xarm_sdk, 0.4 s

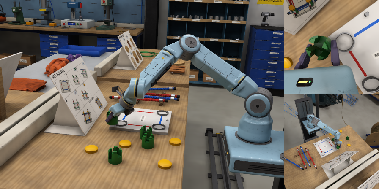R 696 106 65, 54 -25 -81, -42 -91 0, 51. Camera 388 1427 616, 14 -94 -31, -99 -16 4
arm.set_servo_cartesian([696.4, 106.4, 64.6, 179.8, -36.2, -24.6])
arm.set_gripper_position(602)

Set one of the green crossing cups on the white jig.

arm.set_servo_cartesian([692.6, 41.7, 80.3, 180.3, -36.2, -7.8])
arm.set_gripper_position(496)
